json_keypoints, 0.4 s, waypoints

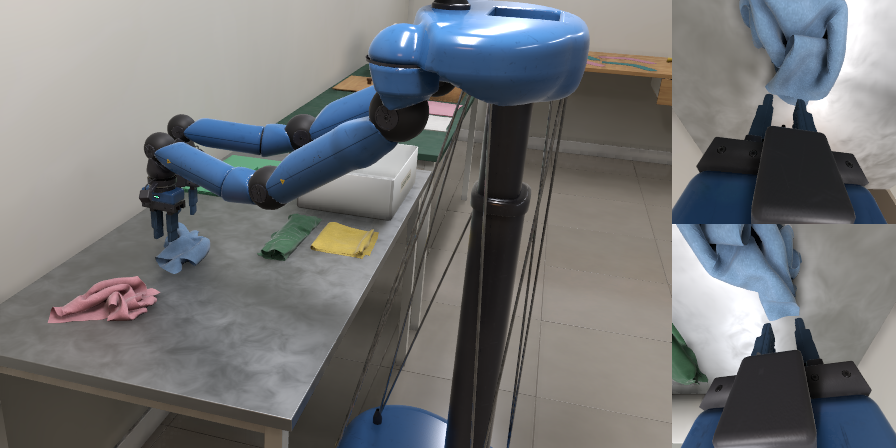R 710 -98 879, 0 0 -100, 98 18 0, 31. L 674 76 879, -1 0 -100, -99 13 1, 31. Base. Camera -180 1552 1612, 25 -89 -38, -96 -29 4
{"right": {"points": [710.0, -98.2, 999.2, 684.5, -102.8, 879.2, 735.1, -93.6, 879.1]}, "left": {"points": [675.4, 75.4, 999.0, 649.0, 79.1, 879.2, 699.8, 72.3, 878.8]}, "base": [0.0, 0.0, 0.000]}

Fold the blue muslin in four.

{"right": {"points": [712.2, -96.9, 999.7, 686.7, -101.2, 879.8, 737.3, -92.5, 879.7]}, "left": {"points": [681.4, 69.3, 999.2, 655.6, 71.7, 879.3, 706.7, 66.9, 879.1]}, "base": [0.1, 0.1, 0.000]}
